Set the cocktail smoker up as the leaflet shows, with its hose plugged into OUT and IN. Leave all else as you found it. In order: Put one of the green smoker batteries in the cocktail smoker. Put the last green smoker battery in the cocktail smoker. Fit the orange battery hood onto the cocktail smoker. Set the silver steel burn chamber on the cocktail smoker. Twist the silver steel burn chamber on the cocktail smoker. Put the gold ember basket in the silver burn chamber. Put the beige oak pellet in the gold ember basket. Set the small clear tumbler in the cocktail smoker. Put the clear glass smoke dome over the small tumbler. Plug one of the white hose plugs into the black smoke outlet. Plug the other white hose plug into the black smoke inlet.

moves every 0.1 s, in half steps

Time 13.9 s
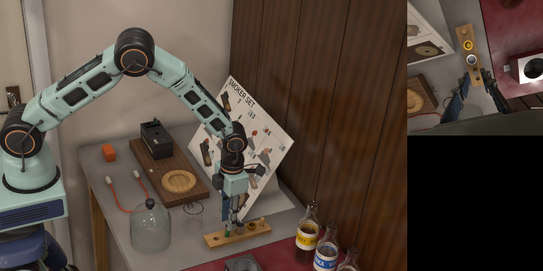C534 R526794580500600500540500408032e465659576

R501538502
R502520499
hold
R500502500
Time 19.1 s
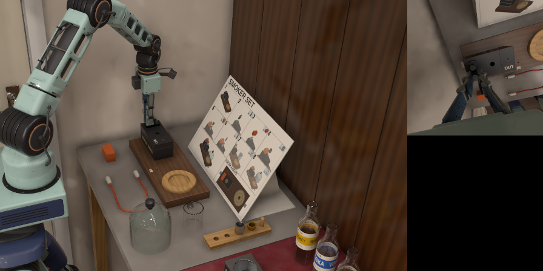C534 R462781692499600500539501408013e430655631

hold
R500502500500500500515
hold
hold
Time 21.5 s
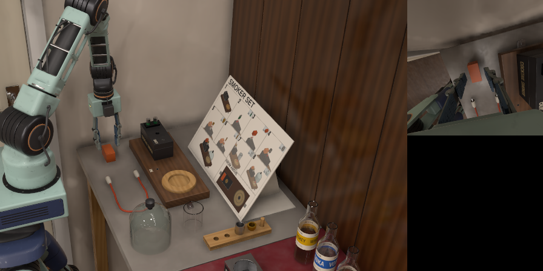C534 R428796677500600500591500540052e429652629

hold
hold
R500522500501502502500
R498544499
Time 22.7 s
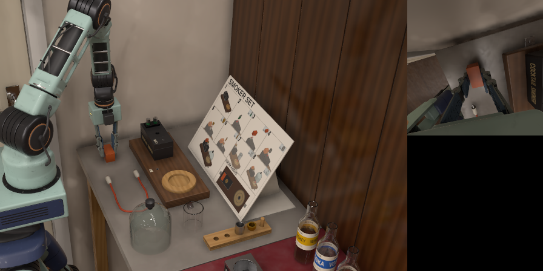C534 R428803677500600500592500539030e430657633

R500486500
R500468500500502500500
R502446499500520500500
R504428501500540500500
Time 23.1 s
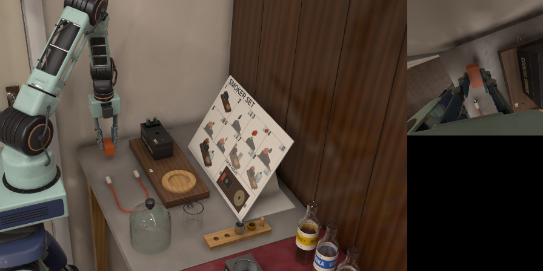C534 R428794677500600500596500529030e428652629

R509418504500554500500
R517416508500562500500
R526426511500564500500
R535438515500564500500
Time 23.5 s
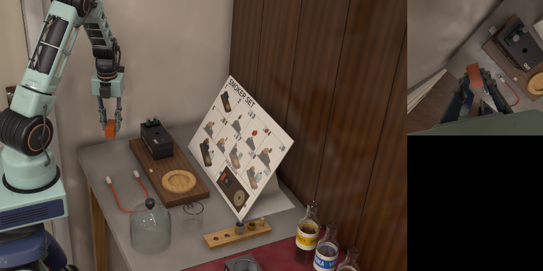C534 R432779679500600500599500489030e423643620

R545454521500564500500
R558460528500564500500
R569468531500564500500
R576474535500564500500
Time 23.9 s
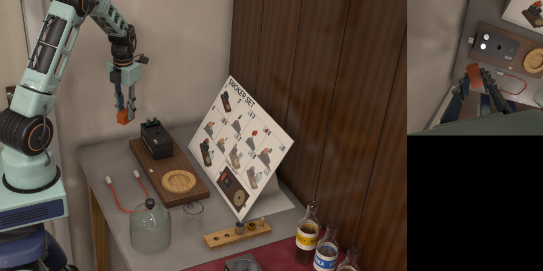C534 R446769685500600499579500438030e423643620

R581482538502562499500
R583490537502558499500
R569504531502552499500
R552518523501544498500
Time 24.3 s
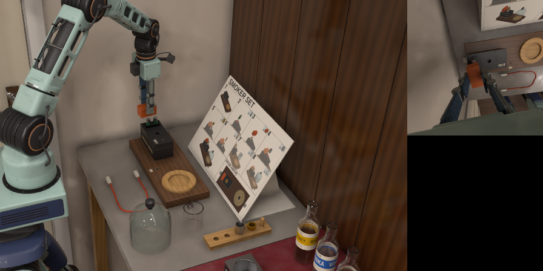C534 R463768692499600500546500411030e428649626

R527528513501526498500
R507534504
R500534500
R500528500
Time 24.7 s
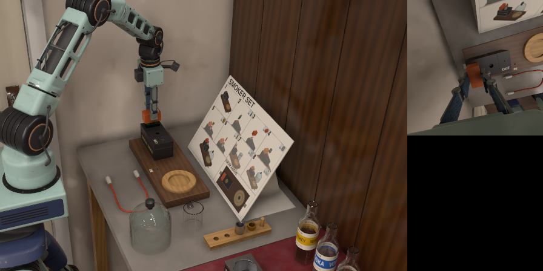C534 R465775693500600500539500408030e430654629

R500518500
hold
hold
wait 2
R500502500
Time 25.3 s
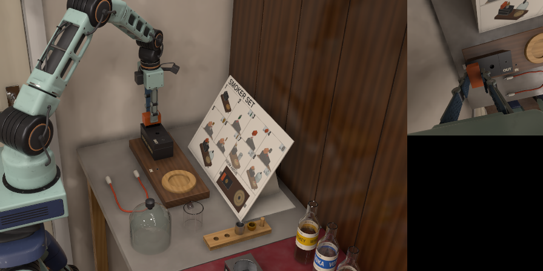C534 R465777693500600500539500408030e430655630

R502506499
R502514499
R500518500
R500512500
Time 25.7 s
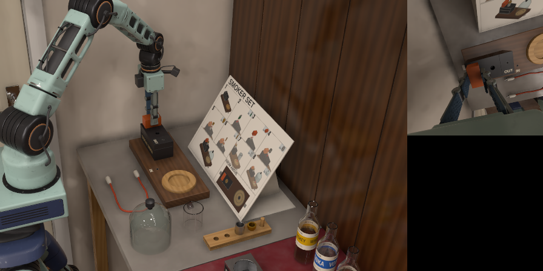C534 R465779693500600500539500408030e431656631

hold
hold
R499512498
R497520497
R496528495498500501500
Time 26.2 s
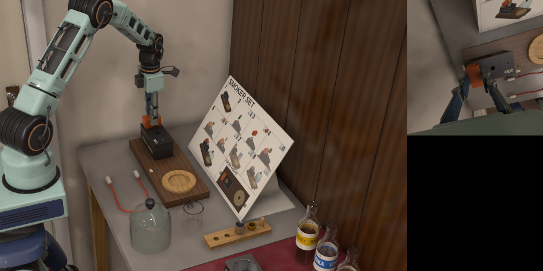C534 R465780693500600501540501408030e431656631

R494536493
R493544491
R493550490497500503500
R492550488
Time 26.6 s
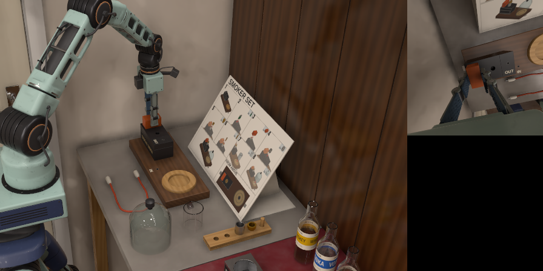C534 R465780693501600502540501408031e431656632

hold
hold
R493544490
R493540490
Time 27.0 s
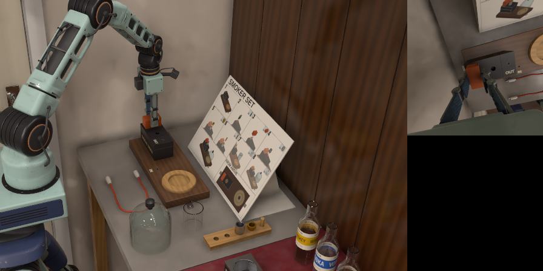C534 R465781693501600502540501408030e431657632

R496522495
R500506500497500503500
R501498502
R501492502
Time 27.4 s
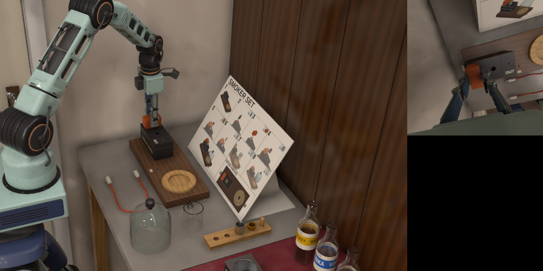C534 R465781693500600501540501408030e431657631

hold
hold
R501492502498502501515
hold
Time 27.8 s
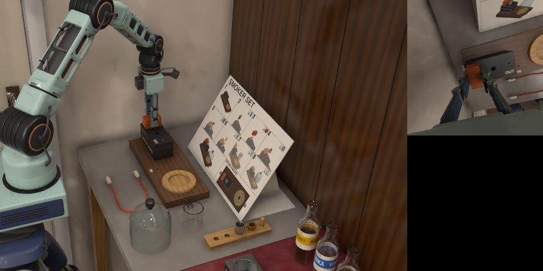C534 R465781693500600500539500408033e431657632

hold
R499502498
R499490498
R499468498
